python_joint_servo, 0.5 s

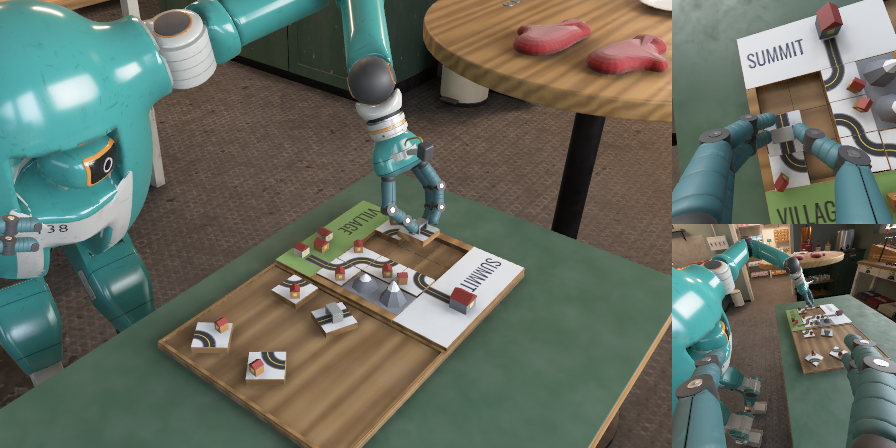R joints 55 56 18 120 128 -87 63, 384 -157 275, -10 94 -33, 99 9 -5, 126, tips 0 -75 146, 12 74 147, -12 74 147. L joints 105 113 -88 126 -107 56 -48, 484 421 66, 44 9 -89, -7 -99 -14, 19, tips 0 18 145, 12 -17 146, -12 -20 147. Torso joints 364. Base. Camera 1112 -282 679, -64 53 -55, 64 77 1
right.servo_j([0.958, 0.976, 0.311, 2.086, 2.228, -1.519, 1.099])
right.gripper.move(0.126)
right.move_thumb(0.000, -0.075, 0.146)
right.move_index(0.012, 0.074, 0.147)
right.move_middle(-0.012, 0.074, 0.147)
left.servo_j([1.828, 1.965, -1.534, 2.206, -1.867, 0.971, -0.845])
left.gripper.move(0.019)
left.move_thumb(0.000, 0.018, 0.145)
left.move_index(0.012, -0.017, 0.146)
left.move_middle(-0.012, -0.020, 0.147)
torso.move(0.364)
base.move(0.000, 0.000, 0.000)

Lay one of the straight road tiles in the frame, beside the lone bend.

left.servo_j([1.816, 1.970, -1.540, 2.192, -1.866, 0.950, -0.872])
left.gripper.move(0.004)
left.move_thumb(0.000, 0.015, 0.144)
left.move_index(0.012, -0.016, 0.146)
left.move_middle(-0.012, -0.015, 0.146)
